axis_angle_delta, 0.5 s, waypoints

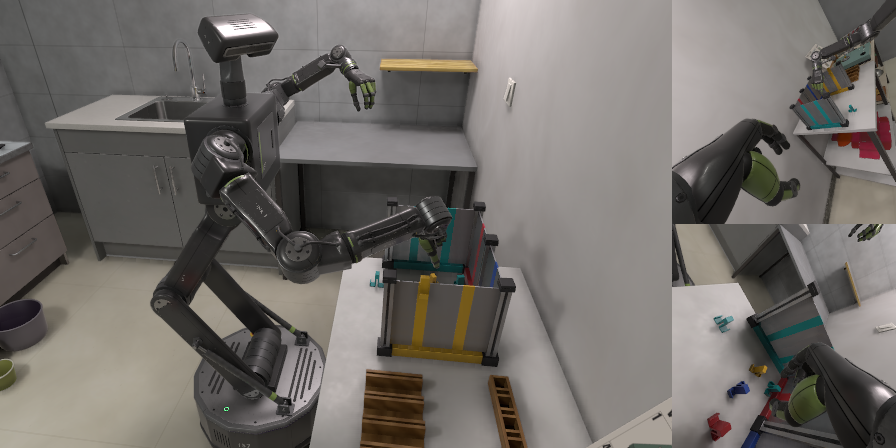R 565 -180 163, 34 8 -94, -22 98 1, 21, tips 15 22 124, 15 72 126, 7 43 74, -10 40 66, -22 39 59. L 341 426 387, 22 -26 -94, -60 72 -35, 44, tips 15 -17 124, 23 -76 125, 6 -76 125, -10 -40 66, -21 -39 60. Base. Camera 427 -1115 793, -10 86 -50, 99 12 0

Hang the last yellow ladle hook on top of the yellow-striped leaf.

right position: 1.9 8.3 -9.3; rotation: -0.10 0.05 0.99 6.0; gripper: 2.1; thumb: 0.0 0.0 0.0; index: 0.0 0.0 0.0; middle: 0.0 0.0 0.0; ring: 0.0 0.0 0.0; little: 0.0 0.0 0.0
left position: 0.0 0.0 0.0; gripper: 4.5; thumb: 0.0 0.0 0.0; index: 0.0 0.0 0.0; middle: 0.0 0.0 0.0; ring: 0.0 0.0 0.0; little: 0.0 0.0 0.0
base: 0.0 0.0 0.0
